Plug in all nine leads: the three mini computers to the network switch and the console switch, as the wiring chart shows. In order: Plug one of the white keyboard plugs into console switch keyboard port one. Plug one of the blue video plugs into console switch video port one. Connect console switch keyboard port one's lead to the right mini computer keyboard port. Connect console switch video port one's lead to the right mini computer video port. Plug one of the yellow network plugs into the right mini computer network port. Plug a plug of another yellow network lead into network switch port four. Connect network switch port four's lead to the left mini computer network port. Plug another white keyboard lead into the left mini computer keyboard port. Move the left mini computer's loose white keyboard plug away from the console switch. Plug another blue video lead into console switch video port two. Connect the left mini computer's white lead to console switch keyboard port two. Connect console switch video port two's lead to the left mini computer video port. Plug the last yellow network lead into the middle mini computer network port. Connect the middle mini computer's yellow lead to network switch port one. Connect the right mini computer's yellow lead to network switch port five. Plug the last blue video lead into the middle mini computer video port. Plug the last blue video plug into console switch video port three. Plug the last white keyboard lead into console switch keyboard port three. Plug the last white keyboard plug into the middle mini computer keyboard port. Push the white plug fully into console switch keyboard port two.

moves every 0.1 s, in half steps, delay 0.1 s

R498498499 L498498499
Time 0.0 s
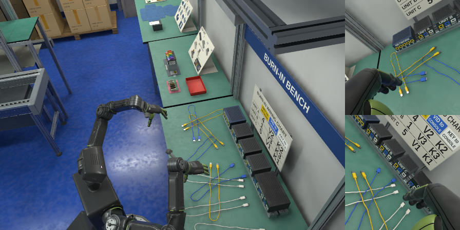C544 R499795437500600500587499550096t515488623i521606624m504606625r487607622l472604602e471787360 L450785528500600500413500451096t515512623i521394624m504394625r487393622l472396602e369776545

R498494499 L498494499
R498482499e500484500 L498482499e500486500
R496466499e500468500 L496468499e499468502
R496454499e500458500 L496456499e500458500
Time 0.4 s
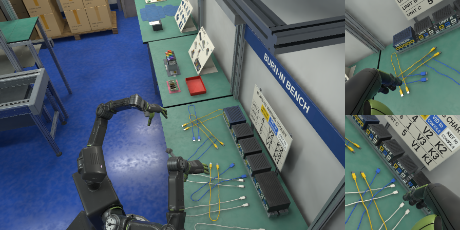C544 R499791437500600500587499550096t515488623i521606624m504606625r487607622l472604602e471783360 L450782528500600500413500451096t515512623i521394624m504394625r487393622l472396602e369772544

R498448499e499454504 L498448499e503454497
R497448501e501456504 L498448499e503456497
R498454499e501458503 L498454499e501458498
R498460499e500460500 L498460499e500460500
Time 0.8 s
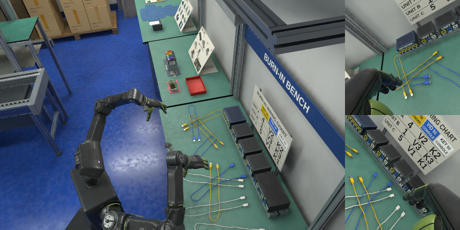C544 R499782437500600500587499550096t515488623i521606624m504606625r487607622l472604602e471776360 L450772528500600500413500451096t515512623i521394624m504394625r487393622l472396602e369765544

R498460499e501462498 L498460499e500462500
R496458499e500460500 L496458499e502460501
R496456499e500458500 L496456499e502460501
R498458499e500460500 L498458499e500460500
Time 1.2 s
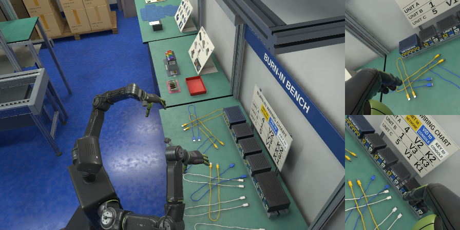C544 R499773437500600500587499550096t515488623i521606624m504606625r487607622l472604602e471767360 L450763528500600500413500451096t515512623i521394624m504394625r487393622l472396602e369756544

R498460499e500462500 L498460499e500460500
R498468499e501466498 L498468499e499464504
R498482499e501478496 L498482499e498478506
hold
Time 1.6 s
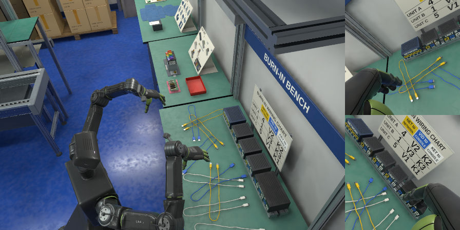C544 R499765437500600500587499550096t515488623i521606624m504606625r487607622l472604602e471758360 L450756528500600500413500451096t515512623i521394624m504394625r487393622l472396602e369747544

L496498499
R496496499
hold
hold
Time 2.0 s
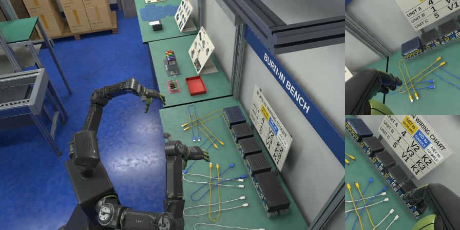C544 R499766437500600500587500550096t515488623i521606624m504606625r487607622l472604602e471757359 L450756528500600500413500451096t515512623i521394624m504394625r487393622l472396602e369746545

Lm500502500
Li498500500m500519499r500511501l500502501
Li496500500m500544485r500542494l502524507
Li495500500m501555462r502564467l506554496
Lm502541456r503551448l507561468
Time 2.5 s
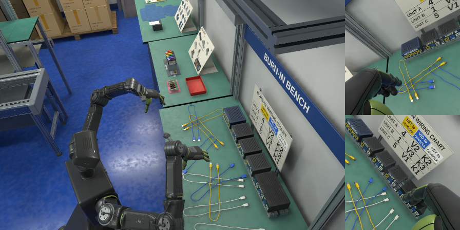C544 R499766437500600500587499550096t515488623i521606624m504606625r487607622l472604602e471757360 L450756528500600500413500451086t515512623i518395624m504427618r487422620l473410608e369746545

Li498500500m502518469r502524456l504538454
Lm501504487r501504479l502511463
Lm500501493l500500484
Lr500499495l501500494
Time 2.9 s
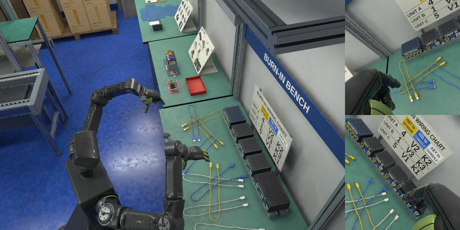C544 R499766437500600500587499550096t515488623i521606624m504606625r487607622l472604602e471757360 L450756528500600500413500451072t515512623i516395624m506456579r490461571l478461565e369746544

L497498501
L501496503501500496500
L508494507504500493500
L513492511508502490500
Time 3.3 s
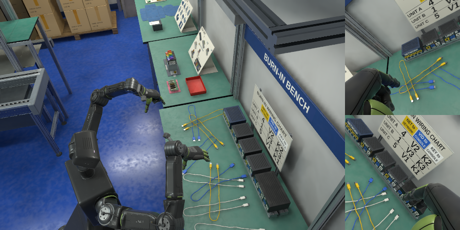C544 R499766437500600500587499550096t515488623i521606624m504606625r487607622l472604602e471757360 L450756528501600500413501451072t515512623i515395624m506457575r490460566l479461559e368746545

L520488517511502487500
L525482521515504482500
L530478525518506477500e493500502
L535474527524506474500e490500503
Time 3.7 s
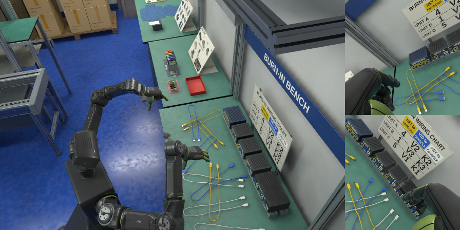C544 R499766437500600500587499550096t515488623i521606624m504606625r487607622l472604602e471757360 L457753533513599509413516454072t515512623i515394624m506457575r490460566l479461559e368747545

L537466529529508472500e492500504
L538462530531510470500e492504506
L537456529538512469500e490506505
L536448525543514468500e489508507
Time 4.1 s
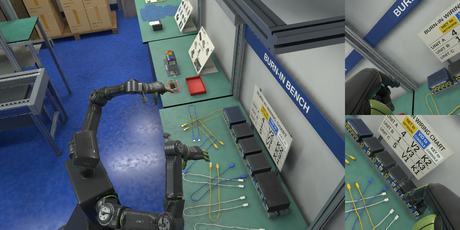C544 R499765437500600500587499550096t515488623i521606624m504606625r487607622l472604602e471757359 L465747539532591525416539464072t515512623i515394624m506457575r490460566l479461559e366747546

L533442520549518468500e489508507
L530440512557522469500e487508508
L524440504567524472500e487510508
L520442492576524475500e487508508
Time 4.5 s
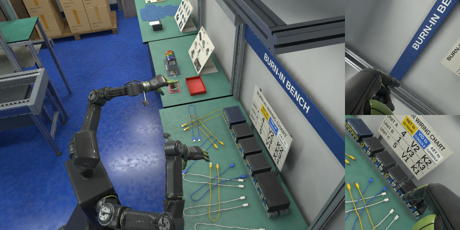C544 R499766437500600500587499550096t515488623i521606624m504606625r487607622l472604602e471757360 L474734545556567549426566494072t515512623i515394624m506457575r490460566l479461559e364748547

L515450480583526480500e487510508
L512458466590528484500e487510508
L506476451595528488500e487512508
L500494437600528492500e484512509
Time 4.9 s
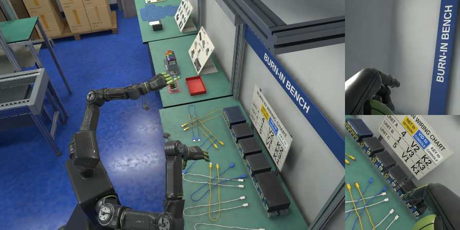C544 R499765437500600500587499550096t515488623i521606624m504606625r487607622l472604602e471757360 L479720540576514563443559556072t515512623i515394624m506457575r490460566l479461559e360750549

L497518429603530495500e485510508
L494542424604532499500
L488570424604532506500
L482594428605534508500
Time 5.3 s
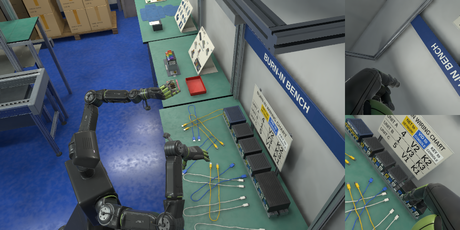C544 R499765437500600500587499550096t515488623i521606624m504606625r487607622l472604602e471757360 L479723526587474542459509591072t515512623i515394624m506457575r490460566l479461559e357752550

L474616440606536513500e485512508
L466636457604536518500e487512506
L458650475602536522500e485510506
L451656496599536525500e488510504
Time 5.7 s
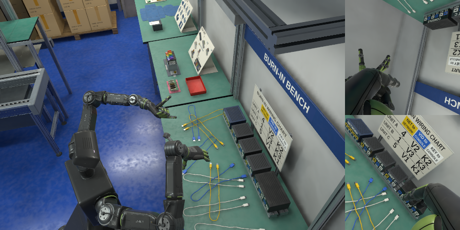C544 R499766437500600500587499550096t515488623i521606624m504606625r487607622l472604602e471757360 L473752510594469486488429569072t515512623i515394624m506457575r490460566l479461559e352755552

L441654518593536530500e486508504
L433650536590536535500e488508504
L427638553585532537500e488508504
L422626567580530538500e489506502
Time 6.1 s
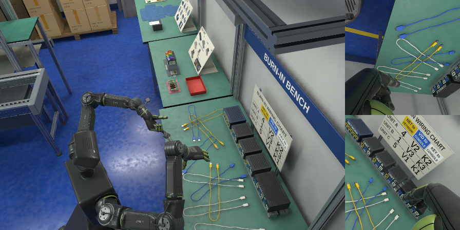C544 R499765437500600500587499550096t515488623i521606624m504606625r487607622l472604602e471757360 L460788514587512452517402506072t515512623i515394624m506457575r490460566l479461559e348758554

L419610578575528540500e491506501
L417590584568524542500e491506501
L417574588564522543500e493506502
L420554585558518541500e493504502
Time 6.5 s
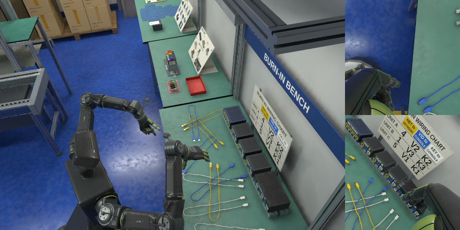C544 R499766437500600500587500550096t515488623i521606624m504606625r487607622l472604602e471757360 L444811530569556455537419455072t515512623i515394624m506457575r490460566l479461559e346760554

L424540580552516539500e493504502
L430526576547512537500e496504501
L434514569543508534500e496504501
L442504558538506530500e497504501
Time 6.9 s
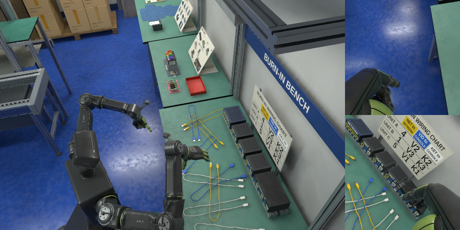C544 R499765438500600500587499550096t515488623i521606624m504606625r487607622l472604602e471757360 L426822549544587476547456424072t515512623i515394624m506457575r490460566l479461559e343761555

L452498549533506528500e499502502
L459496541528504524500
L464494532523502518500
L471494524518500515500
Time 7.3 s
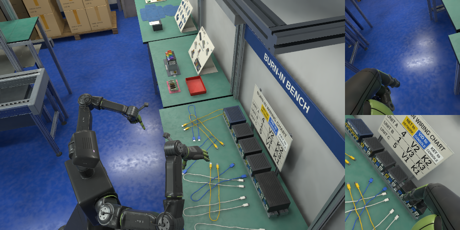C544 R499765438500600500587499550096t515488623i521606624m504606625r487607622l472604602e471757360 L413823563522597500549489414072t515512623i515394624m506457575r490460566l479461559e341762555

L479494518513500511500
L488494511508500507500
hold
hold
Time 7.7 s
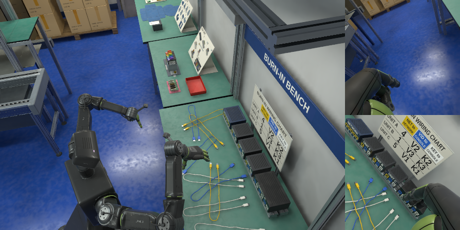C544 R499765438500600500587499550096t515488623i521606624m504606625r487607622l472604602e471757360 L409822567515598509549500413072t515512623i515394624m506457575r490460566l479461559e341762555

L499498497
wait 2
L497496497
hold
L497496497
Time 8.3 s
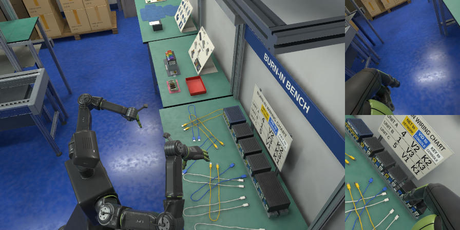C544 R499765438500600500587499550096t515488623i521606624m504606625r487607622l472604602e471757360 L409822567515598509550500413072t515512623i515394624m506457575r490460566l479461559e341762555

hold
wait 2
Ri499500500m500491500r500498500
Ri497500500m500470494r500475500l501490505
Ri495500500m501447474r501445484l504460505
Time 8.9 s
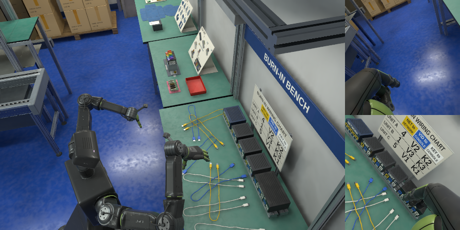C544 R499765438500600500587499550096t515488623i521606624m504601625r487605622l472604602e471757360 L409822567515598509550500413072t515512623i515394624m506457575r490460566l479461559e341762555

Ri495500500m502449453r502441459l507438483
Rm502470457r502462446l506448457
Rr501487462l503475456
Rr501498484l500497473
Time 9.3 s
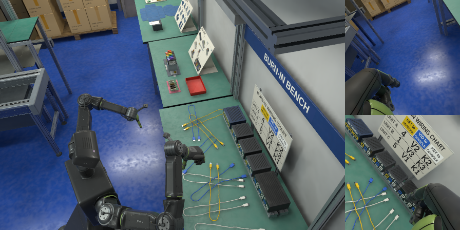C544 R499765438500600500587499550072t515488623i515605624m506544578r489540575l479538577e471757360 L409822567515598509550500413072t515512623i515394624m506457575r490460566l479461559e341762555

Rr501500496l500500493
Rm500500499l501500498
Rl501500498
Rl501500498
Rl500501499
Rl500501499
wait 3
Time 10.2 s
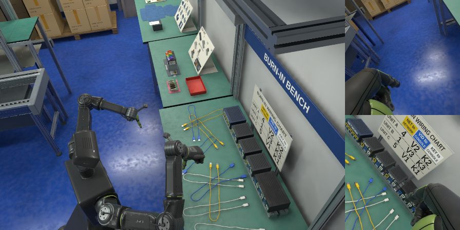C544 R499765438500600500587499550072t515488623i515605624m506544574r490540566l479539560e471757360 L409822567515598509550500413072t515512623i515394624m506457575r490460566l479461559e341762555

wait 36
B501500500
B506500501
B515501502
B525502504
B535503505
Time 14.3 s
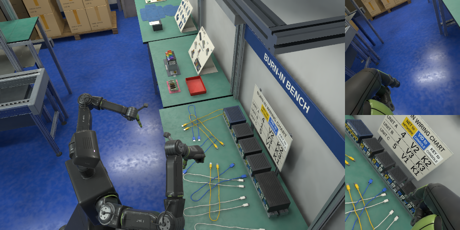C544 R501765439501600501586499550072t515488623i515605624m506544574r490540566l479539560e477757364 L411821568516598509550500413072t515512623i515394624m506457575r490460566l479461559e345762558

B543503506
B549504507
B554504507
B556504507
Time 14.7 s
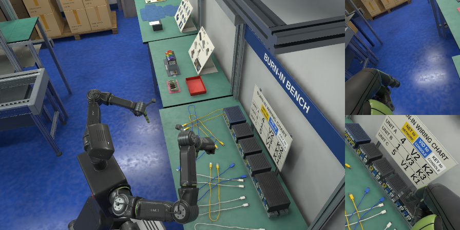C544 R518765454500600500585499552072t515488623i515605624m506544574r490540566l479539560e495757378 L425822581515598509552500414072t515512623i515394624m506457575r490460566l479461559e360762569

B555504508
B553505508
L495496496500500500500 B550504507
B544503506
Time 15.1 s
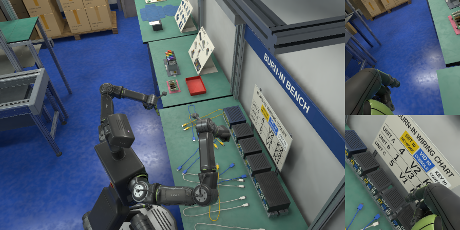C544 R536766469500600500584500554072t515488623i515605624m506544574r490540566l479539560e511757390 L440822594515598509553500415072t515512623i515394624m506457575r490460566l479461559e372762580

B538503506
B529503504
B520501503
B510500501
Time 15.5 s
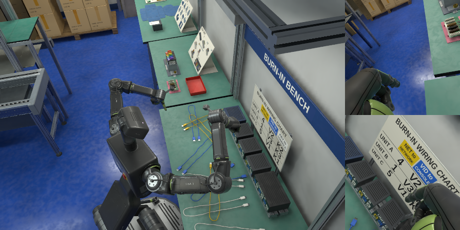C544 R550766483500600500583500555072t515488623i515605624m506544574r490540566l479539560e527757403 L452822606514599509555500416072t515512623i515394624m506457575r490460566l479461559e384762590

hold
hold
hold
hold
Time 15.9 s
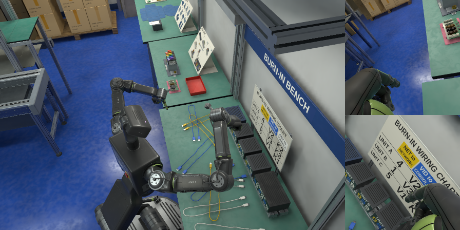C544 R550765483501600501583499555072t515488623i515605624m506544574r490540566l479539560e527757403 L452822606515598510555500416072t515512623i515394624m506457575r490460566l479461559e385762590

hold
hold
hold
hold
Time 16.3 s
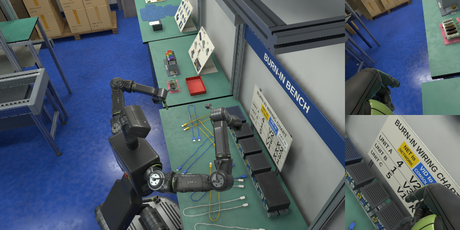C544 R551766484500600500583500555072t515488623i515605624m506544574r490540566l479539560e528757404 L453822607514599509555500416072t515512623i515394624m506457575r490460566l479461559e386762591

hold
hold
R502512494500510500500t500504501i500492501
R505530489500524500500t500512502i500483502
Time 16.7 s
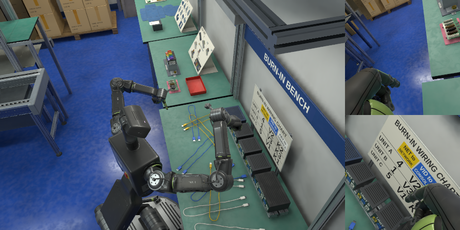C544 R550766483500600500584499555072t515488623i515605624m506544574r490540566l479539560e528757403 L453822606515598510555500416072t515512623i515394624m506457575r490460566l479461559e386762590

R508556482502542501500t500511501i500484501
R511578474502558501500t500513500i500487500
R515590469502568501500t500510500i500488500
R515592469502570501500t500511500i500487500e504514500
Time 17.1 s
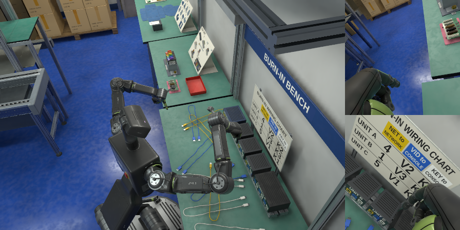C544 R553780479500600502598499522047t515503625i515586625m506544574r490540566l479539560e529762401 L453822606514598509555500416072t515512623i515394624m506457575r490460566l479461559e386762590

R514594471504572500500t500512500i500488500e499496502
R512592470503572499500t500511500i500489500e499486508
R513594469503572499500t500510500i500495500e499482519
R515594469503572499500t500509500i500496500e501482529
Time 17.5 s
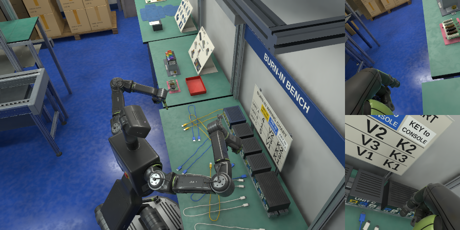C544 R556801473501600504595500469027t515516625i515571625m506544574r490540566l479539560e529760403 L453822606515598510555500416072t515512623i515394624m506457575r490460566l479461559e386762590

R515594469503574497500t500501499i500496499e506494537
R514592471502574496500t501513497i502482496m500500498r500500498l500500498e514516538
R513594469502572496500t500504499i500496499m500499500r499500500l500499500e519536538
R515594469502572496500t501518496i502486496m500500498r500500498l500500499
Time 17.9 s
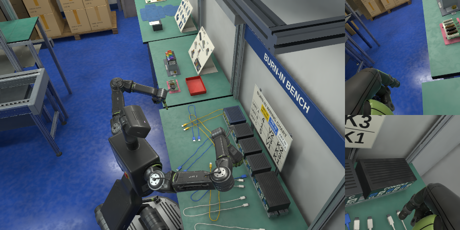C544 R560822467505600504564500424011t516526623i516560623m506544573r490540565l479539559e531763411 L453822606514598509555500416072t515512623i515394624m506457575r490460566l479461559e386762590

R514592471502572496500t499498501i498510502m500500501r500500501l500500501
R511592472502570496500t499496502
R509590478502566496500i498511503
R506582485500562496500
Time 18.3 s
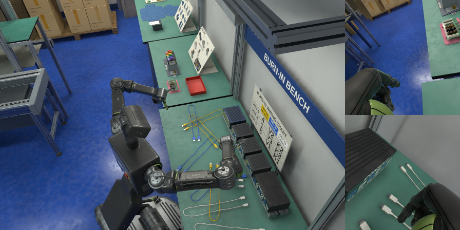C544 R563840462508600502523500403010t515529623i515564625m506543574r490540566l479539559e534772416 L453822606514598510555500416072t515512623i515394624m506457575r490460566l479461559e385762590

R501558492499546497500
R499536497501528498500
R498514499
hold
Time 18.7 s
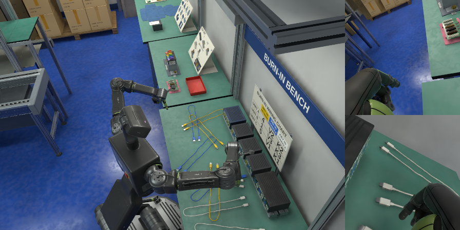C544 R564855460510599498486500401016t515525625i515568626m506544574r490540566l479539559e536781422 L453822606514598509555500416072t515512623i515394624m506457575r490460566l479461559e385762590

hold
R501498498500500500500
hold
hold
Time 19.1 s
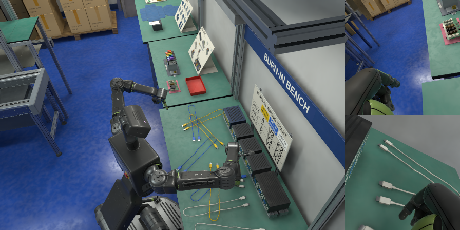C544 R564855460510599498486500401016t515525625i515568626m506544574r490540566l479539559e536781422 L453822606515598510555500416072t515512623i515394624m506457575r490460566l479461559e385762590

hold
hold
R497496497
hold
hold
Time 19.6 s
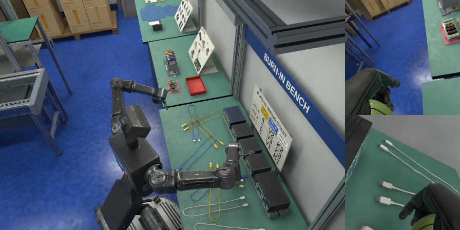C544 R564854460510599498486500401016t515525625i515568626m506544574r490540566l479539559e536781421 L453822606514598509555500416072t515512623i515394624m506457575r490460566l479461559e385762590

hold
R492518503
R487536510500498500500
R491526507
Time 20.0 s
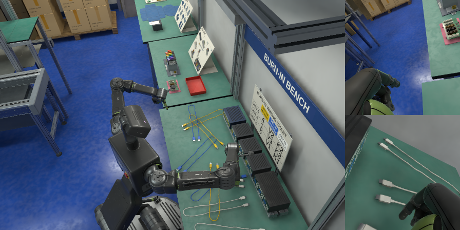C544 R563857461510599498487500401016t515525625i515568626m506544574r490540566l479539559e536782422 L453822606515598510555500416072t515512623i515394624m506457575r490460566l479461559e385762590

hold
R499498497
hold
R501500498t500497500i500503500
R505504498
